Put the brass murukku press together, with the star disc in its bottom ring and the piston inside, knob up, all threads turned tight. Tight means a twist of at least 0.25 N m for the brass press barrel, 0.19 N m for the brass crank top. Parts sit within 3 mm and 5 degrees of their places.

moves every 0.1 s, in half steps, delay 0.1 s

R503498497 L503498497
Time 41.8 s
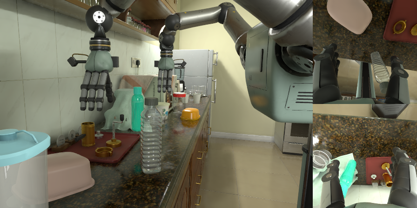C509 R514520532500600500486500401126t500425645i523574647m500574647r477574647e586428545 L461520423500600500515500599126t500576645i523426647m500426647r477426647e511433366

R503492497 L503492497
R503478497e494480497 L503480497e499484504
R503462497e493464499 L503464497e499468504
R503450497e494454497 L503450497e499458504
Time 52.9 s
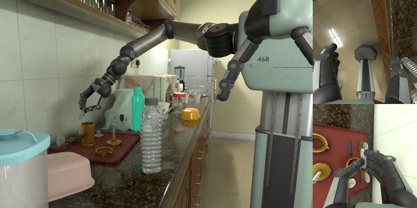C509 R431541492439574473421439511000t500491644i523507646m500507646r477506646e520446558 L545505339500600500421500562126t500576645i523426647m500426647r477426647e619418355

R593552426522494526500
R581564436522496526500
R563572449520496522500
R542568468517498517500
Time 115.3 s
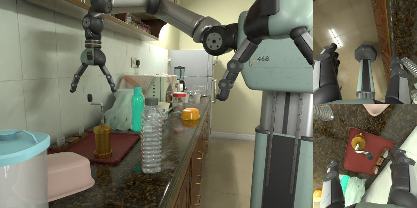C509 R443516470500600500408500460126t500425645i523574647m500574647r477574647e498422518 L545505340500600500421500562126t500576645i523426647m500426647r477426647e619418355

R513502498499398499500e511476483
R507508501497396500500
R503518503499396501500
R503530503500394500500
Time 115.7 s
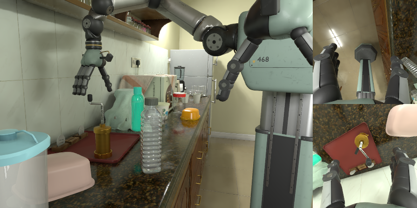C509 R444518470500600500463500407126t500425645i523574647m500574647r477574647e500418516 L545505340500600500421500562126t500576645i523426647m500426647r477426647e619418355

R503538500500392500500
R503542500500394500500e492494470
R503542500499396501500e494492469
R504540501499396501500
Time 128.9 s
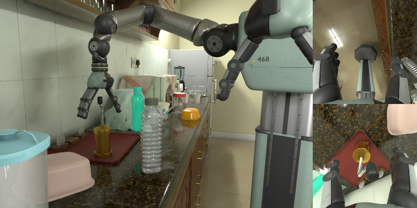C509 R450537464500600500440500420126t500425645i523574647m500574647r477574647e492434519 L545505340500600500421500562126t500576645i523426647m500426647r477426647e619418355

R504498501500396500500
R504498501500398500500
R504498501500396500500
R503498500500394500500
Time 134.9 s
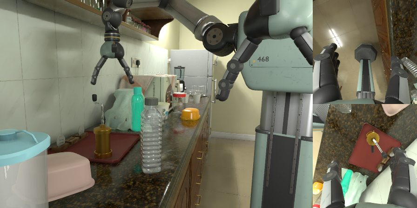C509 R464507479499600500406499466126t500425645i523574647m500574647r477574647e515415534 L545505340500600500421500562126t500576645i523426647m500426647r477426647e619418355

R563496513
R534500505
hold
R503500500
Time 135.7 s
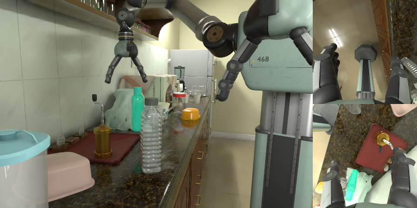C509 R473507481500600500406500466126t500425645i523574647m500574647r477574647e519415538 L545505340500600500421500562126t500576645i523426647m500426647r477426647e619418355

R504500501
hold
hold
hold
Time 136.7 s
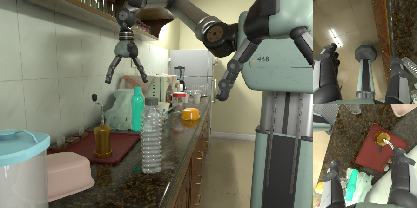C509 R473507481500600500406500466126t500425645i523574647m500574647r477574647e519415538 L545505340500600500421500562126t500576645i523426647m500426647r477426647e619418355

done
